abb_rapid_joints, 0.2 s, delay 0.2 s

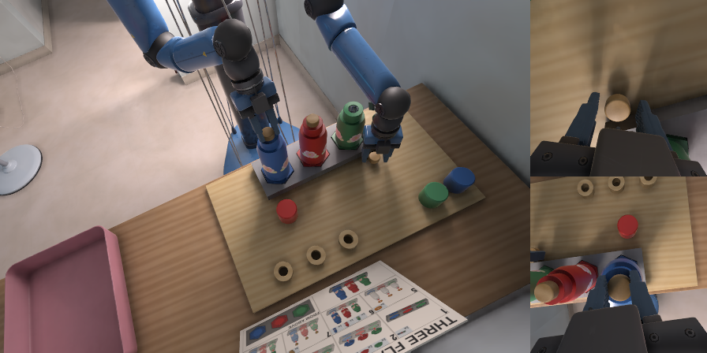R joints -31 -5 124 -11 -99 25, 427 -56 260, 39 1 -92, 4 -100 0, 30. L joints 3 14 66 3 -75 -32, 526 226 45, 7 -4 -100, -47 -88 0, 51. Torso joints 841. Base. Camera 824 -145 829, -45 5 -89, 40 90 -15
T_ROB_R: MoveAbsJ [-31.2,-4.5,124.1,-11.2,-99.0,25.3], vmax, fine, tool0;
T_ROB_R: g_MoveTo 30.1;
T_ROB_L: MoveAbsJ [2.7,13.9,65.6,2.8,-75.3,-31.7], vmax, fine, tool0;
T_ROB_L: g_MoveTo 51.2;
Set_torso [841.4];
Set_base [0.0,0.0,0.0];

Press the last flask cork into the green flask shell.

T_ROB_R: MoveAbsJ [-31.1,-4.7,123.6,-11.1,-98.4,25.4], vmax, fine, tool0;
T_ROB_R: g_MoveTo 51.1;
T_ROB_L: MoveAbsJ [2.7,14.1,65.4,2.8,-75.4,-31.7], vmax, fine, tool0;
T_ROB_L: g_MoveTo 18.2;
Set_base [0.0,0.1,0.0];
